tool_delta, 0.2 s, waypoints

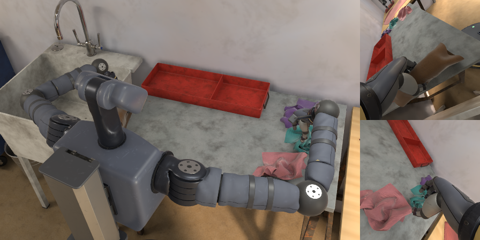R 379 1000 970, 0 100 0, -19 0 98, 32, tips 15 15 124, 15 79 125, 6 44 74, -10 40 66, -21 39 60. L -314 1098 1263, -4 100 3, -92 -5 38, 21, tips 17 -28 124, 20 -66 124, 4 -63 124, -13 -66 121, -28 -76 109. Base. Camera 1141, -4 68 73, 100 6 0

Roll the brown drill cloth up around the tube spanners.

R500499500500500500501t500501500i500500500m500500500r500500499l500500500 L500489504497500500484t500478493i500510498m500501500r500501500l500502500 B500500500
